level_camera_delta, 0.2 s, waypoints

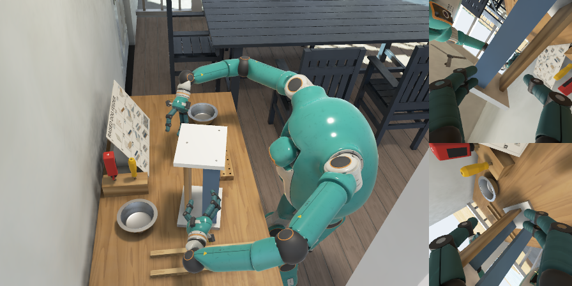R -133 1041 1181, -19 66 -73, 51 70 50, 80, tips 0 -49 146, 12 48 146, -12 48 146. L -5 1015 794, 8 1 100, -82 56 6, 80, tips 0 49 146, 12 -48 147, -12 -48 147. Base. Camera 1283, 2 68 73, 100 -4 0

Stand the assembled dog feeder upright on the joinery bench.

R528510494483507480501t500500500i500500500m500500500 L506515501501500515501t500499500i500500500m500500500 B500500500
